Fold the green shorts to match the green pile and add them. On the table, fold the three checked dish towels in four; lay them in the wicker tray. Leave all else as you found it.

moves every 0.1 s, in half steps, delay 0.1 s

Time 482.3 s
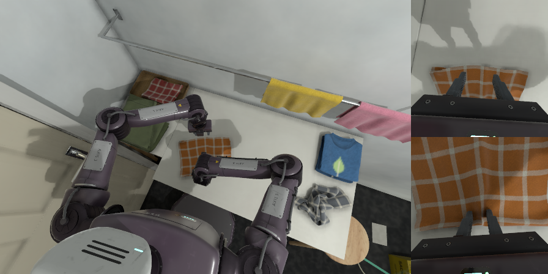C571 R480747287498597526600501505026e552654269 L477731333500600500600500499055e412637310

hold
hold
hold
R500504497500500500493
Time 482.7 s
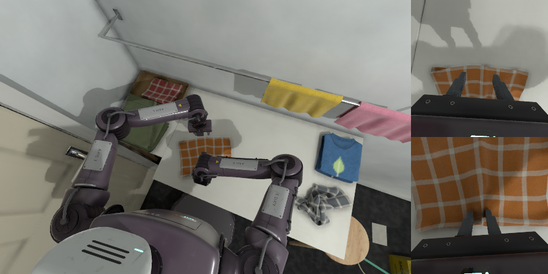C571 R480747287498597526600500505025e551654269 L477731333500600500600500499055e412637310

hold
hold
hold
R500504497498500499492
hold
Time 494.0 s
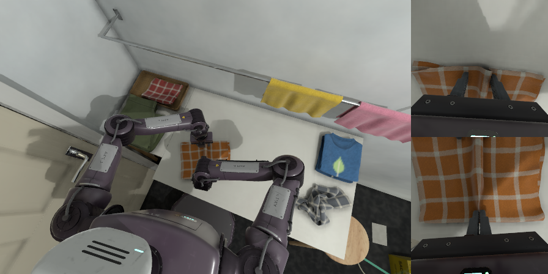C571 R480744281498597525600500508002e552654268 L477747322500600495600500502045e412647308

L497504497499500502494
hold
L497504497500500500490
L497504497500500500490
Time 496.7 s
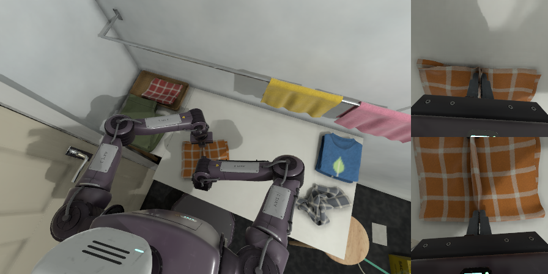C571 R480744281498597525600500508002e552654268 L477747322501600495600499502005e412647308

L497504497499498502495
hold
hold
hold
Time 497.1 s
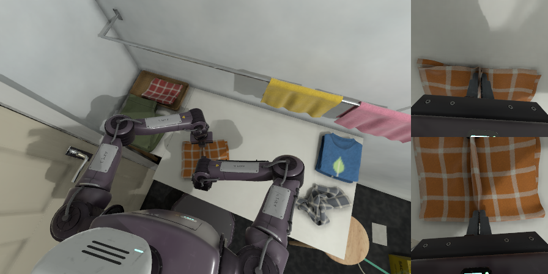C571 R480744281498597525600500508002e552654268 L477747322500600494600500502005e413647308

hold
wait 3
R498494499500498500500 L495500496
R501488498 L494494498
R501484498500498500500 L494484498500498500500
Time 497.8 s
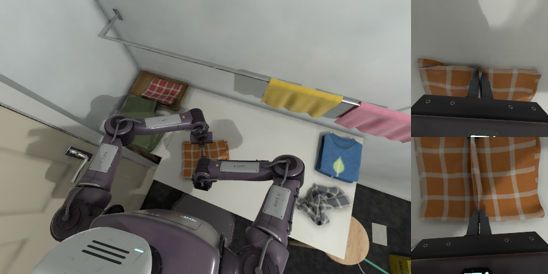C571 R480744281498597525600500508002e553654268 L477747322500600494600500502004e412647308

R501482498500496500500e505484504 L497478497500496500500
R501480498 L497476497500496500500
R501480498500498500500 L497478497500496500500
R501484498500498500500 L497482497
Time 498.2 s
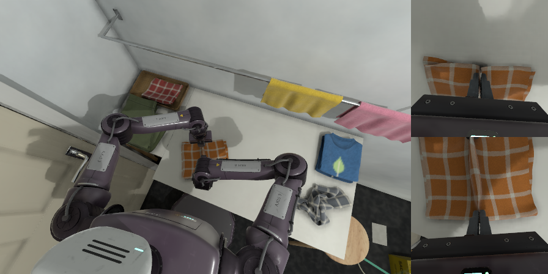C571 R481740281497597525599501510002e553651269 L476743322500600494600500505004e411646309

R501490498 L498488499500498500500
hold
hold
L500498497
hold
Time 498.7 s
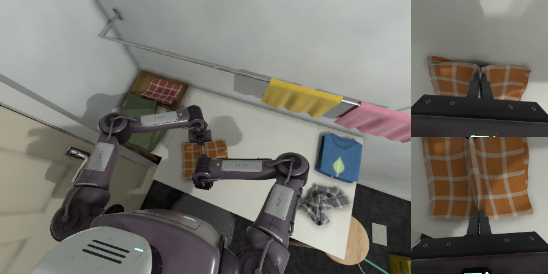C571 R481738281497597525599501511002e554650269 L476741322500600494600500506004e410644309

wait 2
R501486498500496500500 L497486497500496500500
R504472498500492500500 L496474499500494500500
R508462499500490500500 L496462499500490500500e495470506
R513458503501490498500 L496458499500488500500e496460507
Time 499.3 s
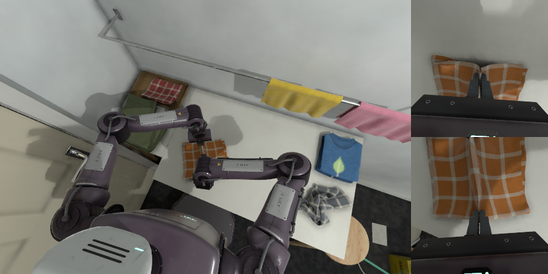C571 R481735281496597525599501514002e555649269 L476738322501600494600500508004e409643309

R516456503500488497500 L497454500501488498500e490468505
R516456506501486496500e514452502 L500456500501488496500e489470506
R518458507502486494500e510438506 L503458503502486494500e489462506
R519460509502486494500e510434504 L503460503501486496500e492460503
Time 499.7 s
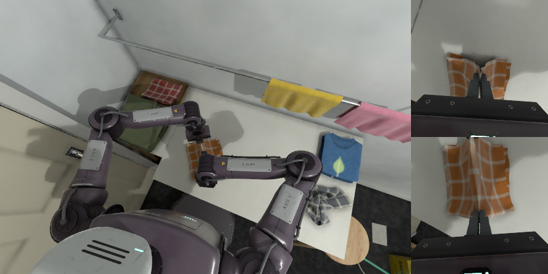C571 R485726282495597525597499523002e559640269 L476729322503600495598498517004e406635311

R522460511502486494500e513436498 L505458504501486496500e494464500
R524460513502486494500e518450489 L506460505502486494500e487472502
R526460512501486493500e520464486 L506462508502486494500
R526462512501488493500e517460483 L506464508502486494500
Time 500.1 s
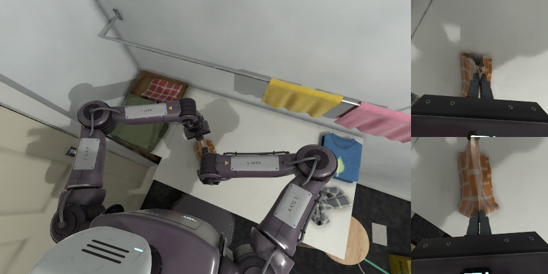C571 R490717285496596526594494534002e562627268 L477720324507600497596494528004e403627311

R521472513501490496500e516462485 L505470507501490496500
R513482509500492497500e515470486 L502480504500494497500
R509488505e507480492 L505488504500496497500
R501498498
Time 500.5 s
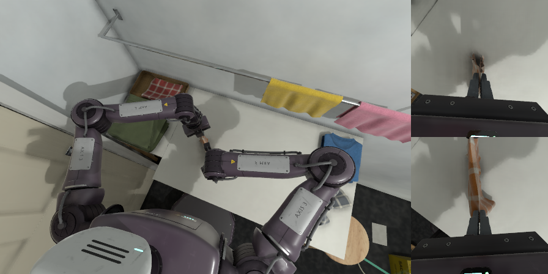C571 R495711288498596526591491541002e565619265 L478713326511599499593490535004e401624311

R498498499
hold
hold
hold
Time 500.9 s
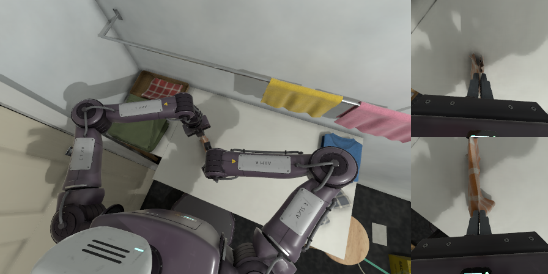C571 R495711288498596526591491541002e565618265 L478713326511599498593490536004e401625311

hold
hold
hold
hold
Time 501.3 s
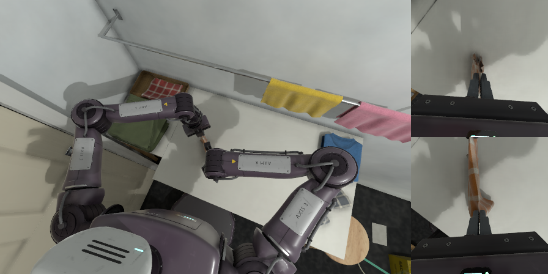C571 R495711288498596526591491541002e565619265 L478713326511599499593490536004e401625311

hold
hold
hold
hold
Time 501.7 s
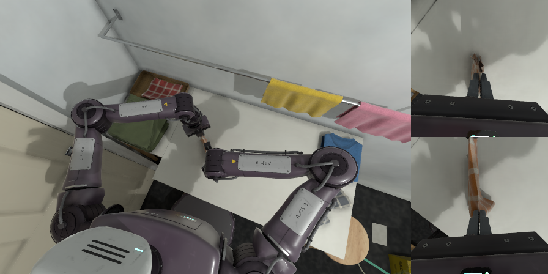C571 R495711288498596526591491541002e565619265 L478713326511599499593490536004e401625311

hold
hold
hold
hold
R509498508503496497500 L503498505501496498500
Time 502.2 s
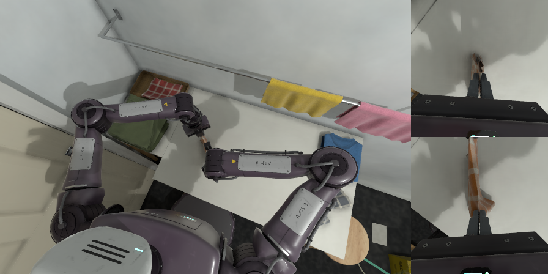C571 R495711288498596526591491541002e565619265 L478713326511599499593490536004e401625311

R520498520504490495500 L508498512504490495500
R528498529504488495500 L514498517505486494500
R534498535505486494500 L517498523505486494500
R537498537507484492500 L519496524505486494500
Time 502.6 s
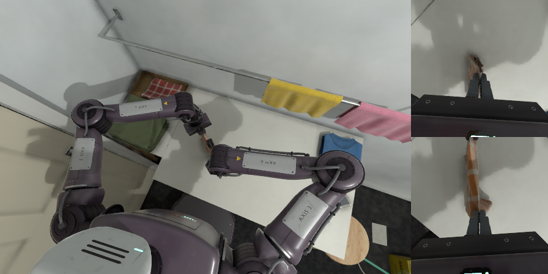C571 R500710294499596529587487548002e568618262 L481713329514599502589486542004e401625311

R537498537507484492500 L517496526507484492500
R535498539505484494500e518496479 L517496526507484492500
R535496539505484494500e513492482 L516498524505484491500
R535496539507486492500 L516498524505484491500
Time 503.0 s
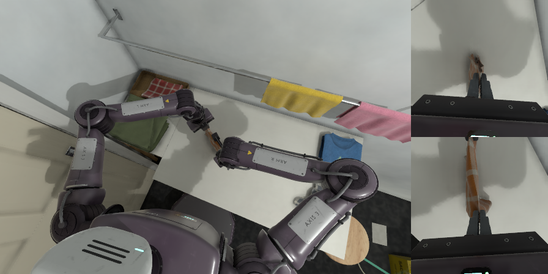C571 R508710303500595532580480557002e572618257 L485713335519598508583480552004e403626311

R534498537505486491500 L515498526505484494500
R535498536505484491500 L517496526505484494500
R535496536505484494500 L517498523505484491500
R528496529504488495500 L513496519504488493500
